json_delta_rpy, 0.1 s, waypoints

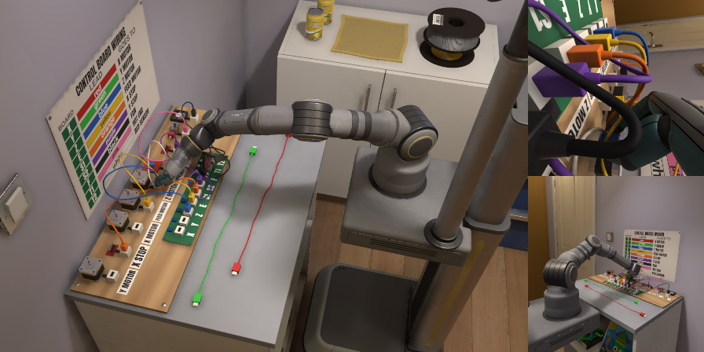R 666 138 902, 65 8 -76, 13 97 21, 2, tips 7 30 103, 13 52 106, 6 37 53. Base. Camera 163 991 1960, 17 -65 -74, -97 -25 0

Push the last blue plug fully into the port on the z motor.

{"arm": {"position": {"x": 1.3, "y": 1.1, "z": -2.8}, "rotation": {"roll": -4.1, "pitch": 0.5, "yaw": 2.1}, "grip": 0.00, "thumb": {"thumb_x": 7.3, "thumb_y": 15.8, "thumb_z": -5.1}, "index": {"index_x": 3.8, "index_y": -21.1, "index_z": -8.1}, "middle": {"middle_x": -0.1, "middle_y": 0.0, "middle_z": 0.5}}, "base": {"forward": 0.0, "left": -0.5, "turn_left": 0.0}}
